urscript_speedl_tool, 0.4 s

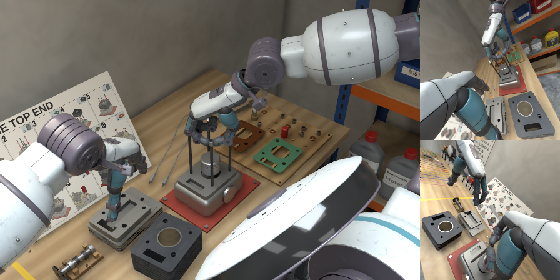R -8 749 872, -1 100 -1, -98 -1 18, 0, tips 24 42 133, 27 70 135, 9 55 81. L -190 744 720, -1 100 1, -28 1 -96, 119, tips 21 14 152, 30 -130 154, 6 -130 154. Base. Camera 1786, -1 65 76, 100 1 0

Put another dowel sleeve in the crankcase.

speedl(in_tool([-0.004, -0.001, 0.106, 0.01, 0.50, 0.00]), a=5) # right
rq_move(255) # right
set_thumb([0.000, 0.000, 0.000]) # right
set_index([0.000, 0.000, 0.000]) # right
set_middle([0.000, 0.000, 0.000]) # right
speedl(in_tool([0.000, 0.000, 0.000, 0.00, 0.00, 0.00]), a=5) # left
rq_move(0) # left
set_thumb([0.000, 0.000, 0.000]) # left
set_index([0.000, 0.000, 0.000]) # left
set_middle([0.000, 0.000, 0.000]) # left
set_base([0.000, 0.000, 0.000])
